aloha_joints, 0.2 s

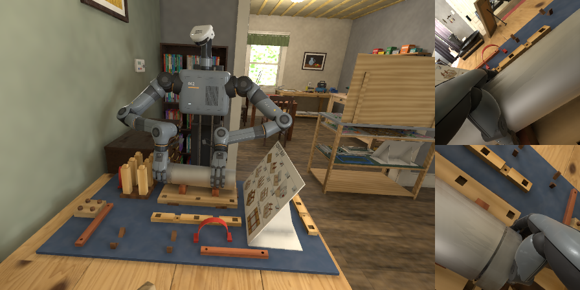R joints 22 48 -52 121 39 -90 66, 416 -136 814, -50 1 -87, 87 -6 -50, 47, tips 8 15 122, 27 88 125, 6 69 124, -15 69 121. L joints 22 56 -77 129 -6 -76 92, 401 107 804, 1 0 -100, -100 -4 -1, 96, tips 6 5 122, 30 -111 119, 6 -107 124, -18 -111 118. Torso joints 680. Base. Camera 1332 159 1322, -94 -5 -34, -7 100 5
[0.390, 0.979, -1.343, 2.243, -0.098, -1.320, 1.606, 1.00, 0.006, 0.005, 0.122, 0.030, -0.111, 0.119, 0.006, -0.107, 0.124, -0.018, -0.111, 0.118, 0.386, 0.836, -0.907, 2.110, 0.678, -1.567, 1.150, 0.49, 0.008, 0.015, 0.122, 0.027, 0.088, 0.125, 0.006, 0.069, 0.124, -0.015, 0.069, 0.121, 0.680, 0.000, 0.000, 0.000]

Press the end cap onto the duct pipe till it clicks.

[0.399, 0.966, -1.347, 2.238, -0.083, -1.323, 1.592, 0.85, 0.016, -0.022, 0.126, 0.030, -0.100, 0.122, 0.007, -0.095, 0.126, -0.017, -0.107, 0.120, 0.403, 0.820, -0.932, 2.109, 0.666, -1.596, 1.166, 0.34, 0.013, 0.016, 0.123, 0.026, 0.083, 0.125, 0.006, 0.070, 0.124, -0.015, 0.068, 0.121, 0.680, 0.000, 0.000, 0.000]
